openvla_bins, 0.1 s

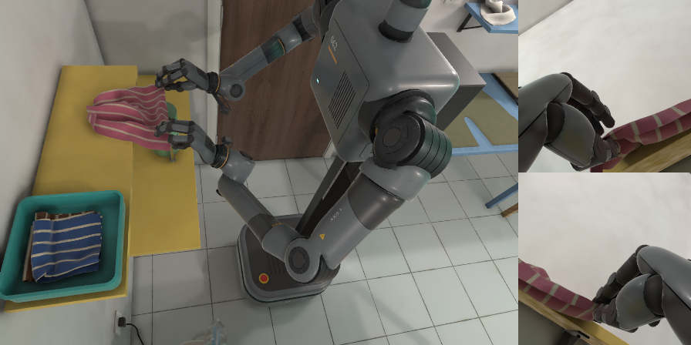R -279 -252 903, -96 29 -4, -11 -49 -86, 0, tips 15 39 124, 24 51 125, 6 50 125, -14 43 56. L -243 -94 799, -100 -2 -3, -4 56 83, 16, tips 17 -31 124, 25 -63 125, 6 -63 125, -13 -40 66. Base. Camera 1026, 14 -56 -82

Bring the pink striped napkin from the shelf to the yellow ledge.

128 128 128 128 128 128 0 128 128 128 128 128 128 128 128 128 128 128 128 130 130 127 128 128 127 41 128 128 128 128 128 128 128 128 128 128 128 128 128 128 128
